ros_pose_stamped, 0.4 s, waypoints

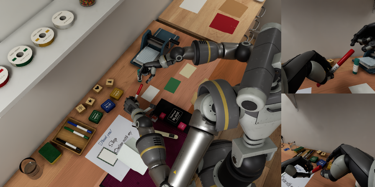R 482 375 194, -53 52 -67, 62 78 11, 14, tips 12 21 104, 13 58 105, 5 37 62, -8 34 56, -18 33 50. L 422 434 122, 67 -32 -67, -61 -75 -25, 6, tips 11 -30 104, 18 -49 105, 4 -49 105, -11 -47 102, -23 -46 92. Camera -279 543 1267, 54 -11 -84, -21 -98 -1
right_pose: {position: {x: 0.4825, y: 0.3746, z: 0.1942}, orientation: {x: -0.279, y: -0.870, z: -0.182, w: 0.362}}
right_gripper: {position: 0.0142}
right_thumb: {thumb_x: 0.0118, thumb_y: 0.0206, thumb_z: 0.1041}
right_index: {index_x: 0.0125, index_y: 0.0582, index_z: 0.1053}
right_middle: {middle_x: 0.0051, middle_y: 0.0366, middle_z: 0.0623}
right_ring: {ring_x: -0.0083, ring_y: 0.0336, ring_z: 0.0557}
right_little: {little_x: -0.0176, little_y: 0.0331, little_z: 0.0504}
left_pose: {position: {x: 0.4216, y: 0.4338, z: 0.1221}, orientation: {x: 0.842, y: -0.353, z: 0.408, w: 0.021}}
left_gripper: {position: 0.0064}
left_thumb: {thumb_x: 0.0114, thumb_y: -0.0298, thumb_z: 0.1039}
left_index: {index_x: 0.0176, index_y: -0.0491, index_z: 0.1052}
left_middle: {middle_x: 0.0039, middle_y: -0.0487, middle_z: 0.1051}
left_ring: {ring_x: -0.0106, ring_y: -0.0468, ring_z: 0.1017}
left_little: {little_x: -0.0228, little_y: -0.0460, little_z: 0.0919}

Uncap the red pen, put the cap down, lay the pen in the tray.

right_pose: {position: {x: 0.4799, y: 0.3774, z: 0.1903}, orientation: {x: -0.279, y: -0.871, z: -0.182, w: 0.362}}
right_gripper: {position: 0.0161}
right_thumb: {thumb_x: 0.0119, thumb_y: 0.0195, thumb_z: 0.1040}
right_index: {index_x: 0.0123, index_y: 0.0593, index_z: 0.1052}
right_middle: {middle_x: 0.0050, middle_y: 0.0367, middle_z: 0.0624}
right_ring: {ring_x: -0.0083, ring_y: 0.0336, ring_z: 0.0558}
right_little: {little_x: -0.0174, little_y: 0.0331, little_z: 0.0500}
left_pose: {position: {x: 0.4214, y: 0.4335, z: 0.1224}, orientation: {x: 0.846, y: -0.349, z: 0.402, w: 0.021}}
left_gripper: {position: 0.0000}
left_thumb: {thumb_x: 0.0144, thumb_y: -0.0635, thumb_z: 0.0853}
left_index: {index_x: 0.0165, index_y: -0.0264, index_z: 0.0935}
left_middle: {middle_x: 0.0041, middle_y: -0.0389, middle_z: 0.0999}
left_ring: {ring_x: -0.0103, ring_y: -0.0427, ring_z: 0.1001}
left_little: {little_x: -0.0228, little_y: -0.0459, little_z: 0.0919}
